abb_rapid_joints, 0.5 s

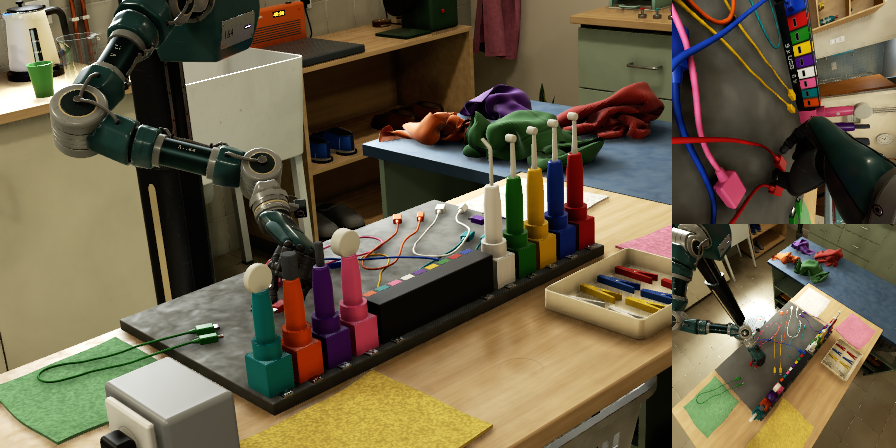R joints -3 64 -21 100 4 -61 42, 449 -508 31, -9 -57 -82, 98 -20 4, 13, tips 13 27 124, 15 67 126, 6 43 74, -10 40 66, -21 39 60. Torso joints 780. Base. Camera 1228 -1849 710, -42 84 -34, 90 42 -8
MoveAbsJ [-3.5,63.7,-21.2,99.7,3.7,-61.4,42.1], vmax, fine, tool0;
g_MoveTo 13.3;
Set_thumb [13.0,26.9,123.9];
Set_index [15.3,67.1,125.6];
Set_middle [5.9,43.3,74.1];
Set_ring [-9.8,40.1,66.0];
Set_little [-21.0,39.1,59.9];
Set_torso [780.0];
Set_base [0.0,0.0,0.0];

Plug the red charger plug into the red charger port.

MoveAbsJ [-4.9,65.0,-20.9,100.9,3.9,-60.1,42.3], vmax, fine, tool0;
g_MoveTo 0.0;
Set_thumb [15.2,36.1,124.8];
Set_index [16.3,56.3,125.8];
Set_middle [6.2,43.0,73.7];
Set_ring [-9.9,39.7,65.8];
Set_little [-20.7,39.0,59.9];
Set_base [0.0,-0.1,0.0];
